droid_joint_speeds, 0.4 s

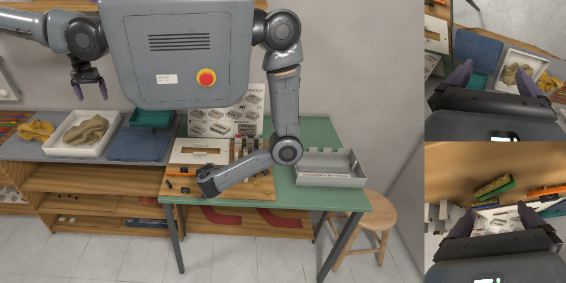R joints -18 13 -84 79 76 -25 29, 144 -57 58, 70 -7 -71, 9 100 -1, 94. L joints -12 103 -5 128 -68 -1 129, 310 436 378, 0 0 -100, 0 100 0, 94. Torso joints 742. Base. Camera -668 -64 926, 77 0 -64, -2 -100 -3

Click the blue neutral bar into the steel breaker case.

[-0.02, 0.03, 0.03, 0.03, -0.02, 0.02, 0.00, 0.00, 0.00, 0.00, 0.00, 0.00, 0.00, 0.00, 0.00, 0.00, 0.000, 0.000, 0.000, 0.000]
